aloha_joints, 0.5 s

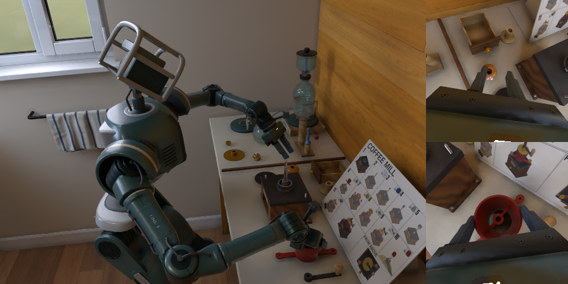R joints 57 44 -56 84 -89 64 -39, 572 -172 67, 26 59 -76, 91 -41 0, 96. L joints 53 67 -56 118 -120 60 29, 511 255 112, 59 -24 -77, -37 -93 1, 40. Torso joints 343. Base. Camera 485 -1078 933, -17 85 -50, 98 17 -6
[0.930, 1.162, -0.973, 2.056, -2.089, 1.054, 0.499, 0.37, 0.999, 0.772, -0.981, 1.458, -1.561, 1.114, -0.686, 0.87, 0.343, 0.000, 0.000, 0.000]

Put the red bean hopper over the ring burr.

[0.930, 1.163, -0.973, 2.056, -2.089, 1.053, 0.499, 0.37, 1.133, 0.776, -0.995, 1.675, -1.717, 1.163, -0.214, 0.77, 0.343, 0.000, 0.000, 0.000]
